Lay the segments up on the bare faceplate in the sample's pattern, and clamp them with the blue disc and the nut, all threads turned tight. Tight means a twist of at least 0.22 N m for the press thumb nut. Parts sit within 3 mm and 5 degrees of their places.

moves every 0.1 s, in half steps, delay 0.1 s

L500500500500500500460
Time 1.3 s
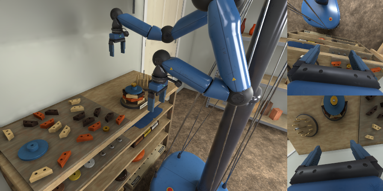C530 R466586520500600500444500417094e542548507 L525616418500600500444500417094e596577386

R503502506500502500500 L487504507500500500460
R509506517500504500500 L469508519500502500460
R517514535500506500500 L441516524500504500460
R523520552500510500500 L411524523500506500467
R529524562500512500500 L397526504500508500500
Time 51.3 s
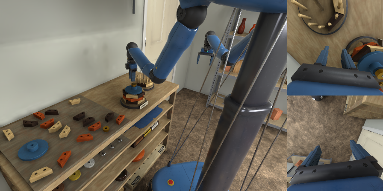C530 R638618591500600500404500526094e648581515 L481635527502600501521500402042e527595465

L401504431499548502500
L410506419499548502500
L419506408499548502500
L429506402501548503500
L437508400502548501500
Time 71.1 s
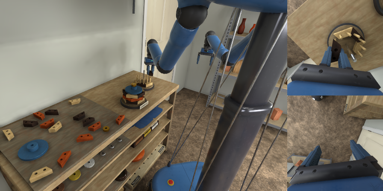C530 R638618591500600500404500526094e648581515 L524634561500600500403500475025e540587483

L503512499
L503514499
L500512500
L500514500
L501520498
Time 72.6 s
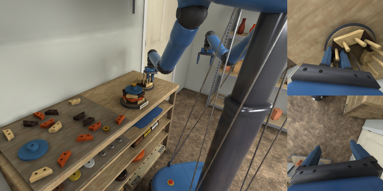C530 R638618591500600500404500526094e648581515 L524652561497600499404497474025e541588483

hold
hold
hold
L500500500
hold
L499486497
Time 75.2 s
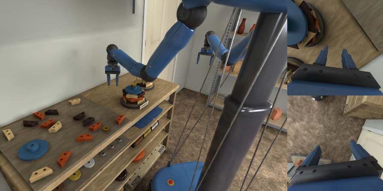C530 R638618591500600500404500526094e648581515 L452636499500599484400500502045e515592460

L434506401495510502500
L437506400493510501500
L438506398493508501500
L441506398495508502500
L442506396495510502500
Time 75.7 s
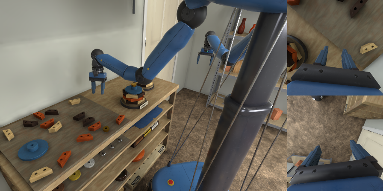C530 R638618591500600500404500526094e648581515 L436638473498598479401500510045e508592451

L439504397495510502500
L438504398495508502500
L440504399494508503500
L441506398494510503500
L441504398495510502500
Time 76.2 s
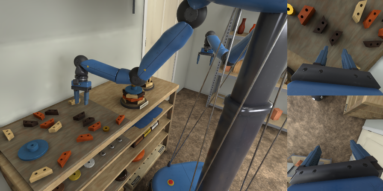C530 R638618591500600500404500526094e648581515 L417640442495596474402500520045e500589442

L441504398495508502500
L440506399495508502500
L440508402495510502500
L449512419496508503500
L465520444498504503500
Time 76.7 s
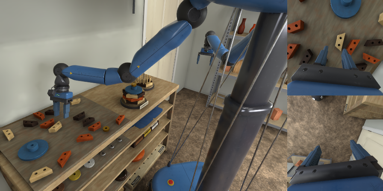C530 R638618591500600500404500526094e648581515 L403642418492595471404501527045e487579432

L483520470498502503500
L493510492
hold
hold
L500498500
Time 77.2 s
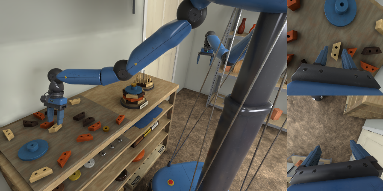C530 R638618591500600500404500526094e648581515 L401645414491595470404500528045e485577431

hold
hold
hold
L502512501500502500500
L502524501
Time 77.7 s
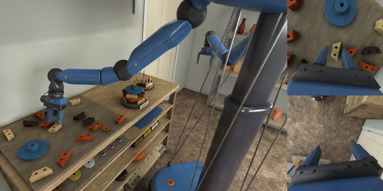C530 R638618591500600500404500526094e648581515 L401646414490595470404499529045e485577431

L502530501
L500530500
L501526498
L501520498
L500512500
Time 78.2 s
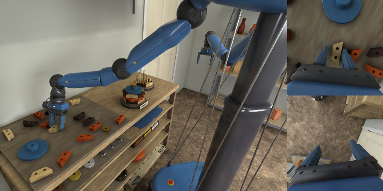C530 R638618591500600500404500526094e648581515 L401654414491595470404500529045e483575431

hold
hold
L502498501500500500460
L503498499500500500460
L501500498500500500460
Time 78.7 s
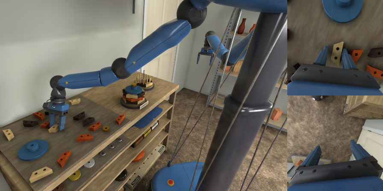C530 R638618591500600500404500526094e648581515 L401654414490595470404499529045e483575431

hold
hold
L500500500500500500470
hold
hold
hold
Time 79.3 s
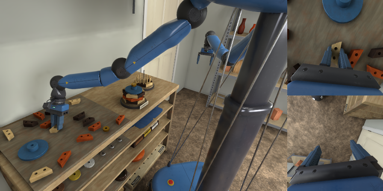C530 R638618591500600500404500526094e648581515 L401654414490595470404499529025e483575431

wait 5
L498500499
hold
hold
hold
L500476500
L503450504500502500500
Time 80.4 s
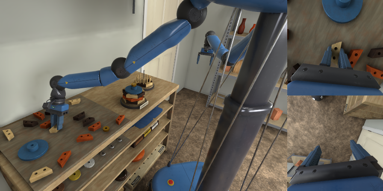C530 R638618591500600500404500526094e648581515 L400650414490595470404499529025e484576431

L516440525500506500500
L533444551500512500500
L548462578498520499500
L557482594499524497500
L559492602501526498500
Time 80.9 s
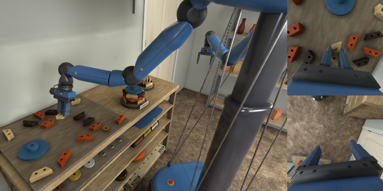C530 R638618591500600500404500526094e648581515 L410640430486595471409499543025e498588436

L561494603500526500500
L562494602498526499500
L562494602501526498500
L561492603501526498500
L561492603500526500500
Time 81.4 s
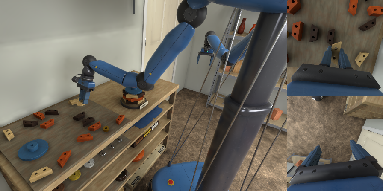C530 R638618591500600500404500526094e648581515 L429637461479595476425500566025e513596444

L561494603500526500500
L559494602501524498500
L559492602501524498500
L560494601501526498500
L562494602500526500500
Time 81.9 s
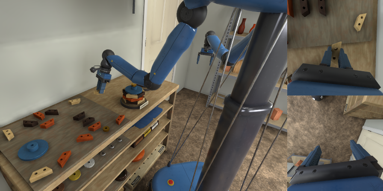C530 R638618591500600500404500526094e648581515 L445636486474595481441500581025e522598451

L561492603500526500500
L560490601501526498500
L560490601501526498500
L559492602500524500500
L559492602502524501500
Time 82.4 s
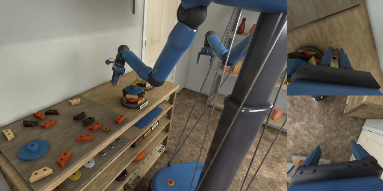C530 R638618591500600500404500526094e648581515 L464633518470595488464501593025e527597461

L562492602503526499500
L562492602501526498500
L562492602500526500500
L560494601500526500500
L559496602501526498500
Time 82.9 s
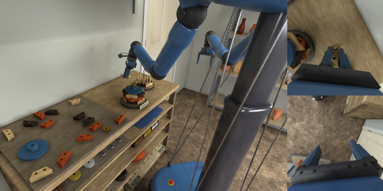C530 R638618591500600500404500526094e648581515 L480632543468595495487501599025e531591475

L561498603503526499500
L562498602503526499500
L567498597501526498500
L581498573500528500500
L595500544502528501500
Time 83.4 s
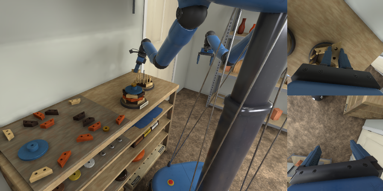C530 R638618591500600500404500526094e648581515 L502632571468595504515501599025e537581490

L587504512503524499500
L566504489501516498500
L536504486500508500500
hold
L498500499
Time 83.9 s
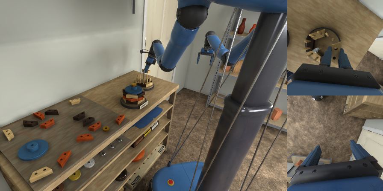C530 R638618591500600500404500526094e648581515 L514632570469595508525500597025e543586486

hold
hold
hold
hold
hold
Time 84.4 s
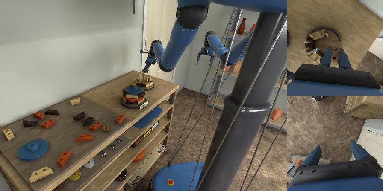C530 R638618591500600500404500526094e648581515 L514632570469595508525500597025e543586486

L500506500499500497500
L500512500499502497500
L500514500
L500512500
L500514500
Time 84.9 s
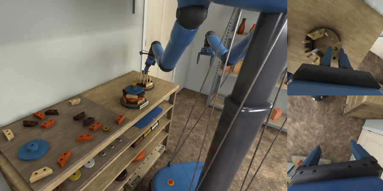C530 R638618591500600500404500526094e648581515 L514636570470595508526500597025e543586486

L500520500
L501534498497500501500
L502544501495500502500
L502548501496500500500
L502544501
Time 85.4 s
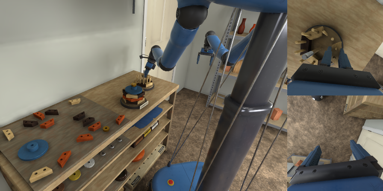C530 R638618591500600500404500526094e648581515 L514647570469595505526503597025e543584488

L503536499
L503524499
hold
hold
L501502498500500500517
hold
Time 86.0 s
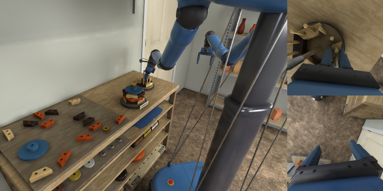C530 R638618591500600500404500526094e648581515 L514651570469595506526503597025e543584488

hold
hold
hold
L500500500
L500496500
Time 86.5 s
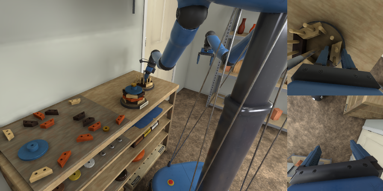C530 R638618591500600500404500526094e648581515 L514651570469595506526503597042e543584488

L499474502
L499448502501500498500
L497428501504500497500
L487422502504498497500
L448446507502488497500
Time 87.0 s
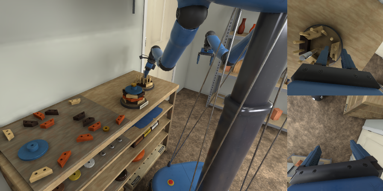C530 R638618591500600500404500526094e648581515 L513637570471595507525500597042e542585487

L408476503500478496503
L405494465498474495500
L416500425499474493500
L430500401499474493500
L440498390499474493503
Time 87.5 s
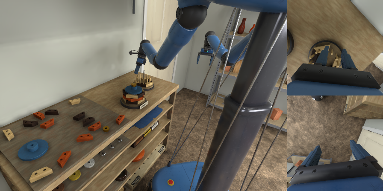C530 R638618591500600500404500526094e648581515 L490634558476597501502500600045e532586482

L445500391498476495500
L444504392498476495500
L441508393501474494500
L441510393501474494500
L441508393499476493500
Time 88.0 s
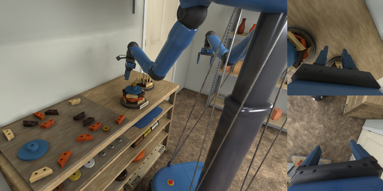C530 R638618591500600500404500526094e648581515 L473635527482598497478499597045e527595465

L441508393501476494500
L441508393500476496500
L443510394500476496500
L442510396501476494500
L443510394501476494500
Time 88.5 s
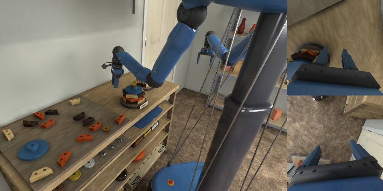C530 R638618591500600500404500526094e648581515 L458638501489599495458500591045e523598452

L440508395503474495500
L440508395502474497500
L442508396502476497500
L442508396503476495500
L440508395505476496500
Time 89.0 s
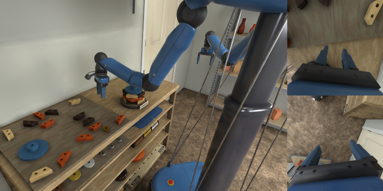C530 R638618591500600500404500526094e648581515 L441640471495600496437500578045e515597443

L442508396504476497500
L443510397502476497500
L446512405504478497500
L458520428504484497500
L475524454501490498500
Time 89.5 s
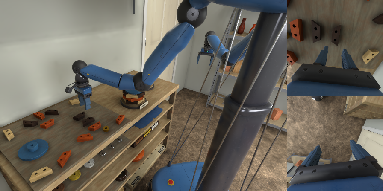C530 R638618591500600500404500526094e648581515 L424644442500600500421500561045e503592434

L488516480500494500500
hold
hold
hold
hold
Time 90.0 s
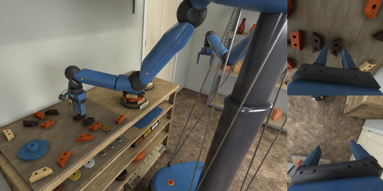C530 R638618591500600500404500526094e648581515 L423647440501600500419500559045e502591434

L501500498
hold
hold
hold
hold
L497518501
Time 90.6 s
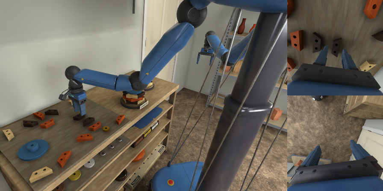C530 R638618591500600500404500526094e648581515 L423647440500600500419500559045e502591433

L497536501499502502500
L497540501
L500534500
L500518500
hold
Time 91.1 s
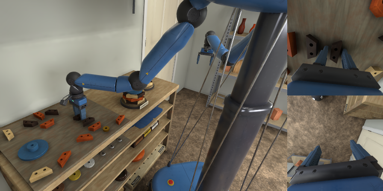C530 R638618591500600500404500526094e648581515 L422655440500600500420500560045e502591434

hold
L500498500500500500460
L500500500500500500460
L500500500500500500460
hold
L501500498500500500462
hold
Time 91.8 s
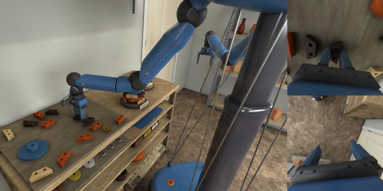C530 R638618591500600500404500526094e648581515 L422655440500600500420500560025e502591434

hold
hold
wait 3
L500474500
L503448504
L517438528
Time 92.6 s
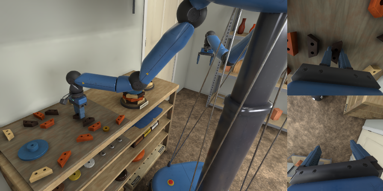C530 R638618591500600500404500526094e648581515 L422650440499600500420500560025e503591434

L532442553
L548460578500502500500
L559480595501504498500
L562490602501504498500
L562490602501504498500
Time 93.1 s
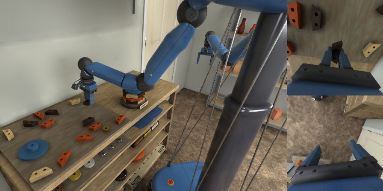C530 R638618591500600500404500526094e648581515 L436640462499600500421500562025e512596441

L562490602501504498500
L562490602500504500500
L564490603
L564490603501502498500
L562490602501504498500
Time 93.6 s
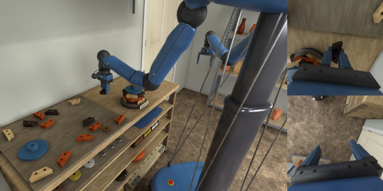C530 R638618591500600500404500526094e648581515 L454637490500600499423500564025e520598449

L560490601
L561490599501504498500
L563490600
L562488602502504501500
L562488602502504501500
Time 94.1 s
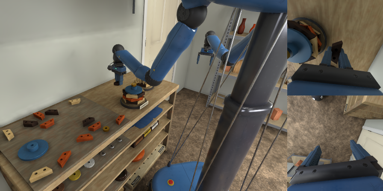C530 R638618591500600500404500526094e648581515 L474634521499600499426500567025e524596461

L562490602
L561492599501504498500
L561492599
L562494602502504501500
L562498602
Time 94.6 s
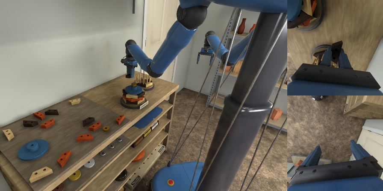C530 R638618591500600500404500526094e648581515 L491633550499600499428500570025e526588477

L560500598501502498500
L551502581501504498500
L539504561
L521504532
L504500509
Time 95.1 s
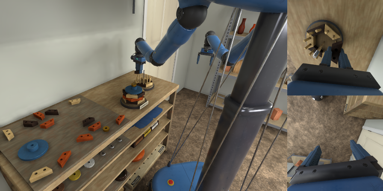C530 R638618591500600500404500526094e648581515 L502634566500600499429500571025e529578491

hold
hold
hold
hold
hold
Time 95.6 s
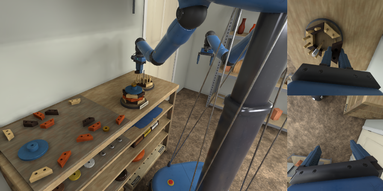C530 R638618591500600500404500526094e648581515 L502634566500600500429500571025e529578491

L502506501
L502512501
L500514500
L501512498
L501514498
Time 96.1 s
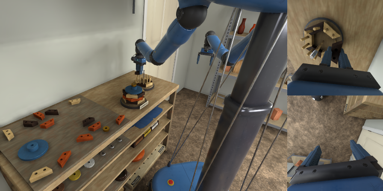C530 R638618591500600500404500526094e648581515 L502637566500600500429500571025e529578491

L500520500
L500532500498500499500
L499544502497500496500
L497548501
L498546499
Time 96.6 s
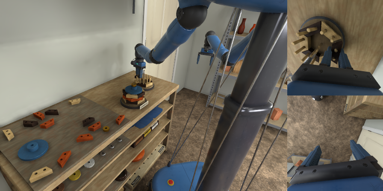C530 R638618591500600500404500526094e648581515 L502647566502600498429503571025e528576493

L500534500500500500500
L500522500
L500510500
hold
hold
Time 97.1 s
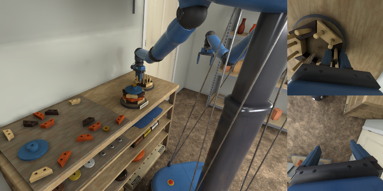C530 R638618591500600500404500526094e648581515 L502652566502600498429503571025e527574495

hold
L500502500498500499517
hold
L500502500500500500500
hold
hold
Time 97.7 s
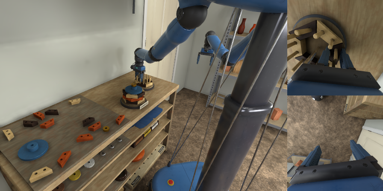C530 R638618591500600500404500526094e648581515 L502653567502600498429503571042e527573495

hold
L500486500
L497464501502500501500
L498442499501500503500
L498424499503500504500
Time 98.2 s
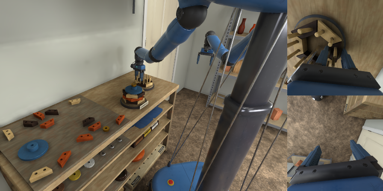C530 R638618591500600500404500526094e648581515 L502647567501600498429502571042e528576493

L483430481
L458458444500498500500
L439482417500498500503
L429494407
L426500403
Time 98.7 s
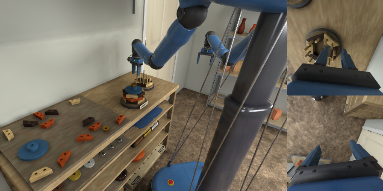C530 R638618591500600500404500526094e648581515 L489634551500600500429499570042e526586480

L428502404498498499500
L430504405
L430504405499498502500
L433504403
L438504398500498500500
